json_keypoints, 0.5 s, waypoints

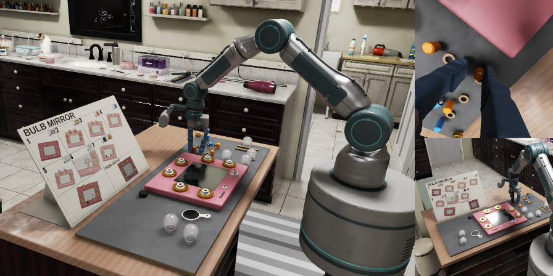R 650 148 33, 0 0 -100, 72 69 0, 27. Base. Camera -321 1061 609, 65 -67 -37, -70 -71 6
{"arm": {"points": [649.6, 147.4, 152.7, 633.1, 131.1, 32.6, 667.1, 163.9, 32.8]}, "base": [0.0, 0.0, 0.000]}

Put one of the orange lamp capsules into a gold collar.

{"arm": {"points": [649.4, 147.8, 152.8, 639.5, 137.8, 32.8, 660.5, 158.0, 32.9]}}
